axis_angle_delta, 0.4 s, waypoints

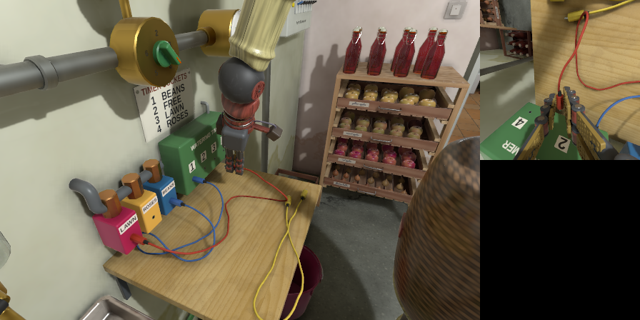R 601 62 96, 29 -32 -90, -25 89 -39, 13. Camera 264 543 464, 48 -71 -52, -84 -55 -3

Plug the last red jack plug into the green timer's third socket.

position: 4.2 -2.2 -0.7; rotation: -0.43 -0.30 -0.85 7.2; gripper: 0.0
